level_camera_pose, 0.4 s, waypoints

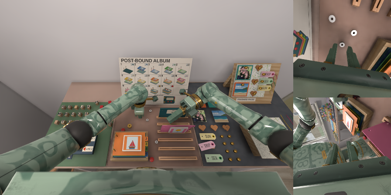R 107 500 236, -81 35 -47, 29 94 19, 26. L -38 646 342, -1 100 -1, 1 -1 -100, 28. Base. Head 0 54. Camera 1473, 0 81 58, 100 0 0
R527625309419535453529594519026 L491662336499600499501499400028 B500500500 E500500

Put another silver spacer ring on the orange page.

R534627309419541458525588540026 L490668335 E501500
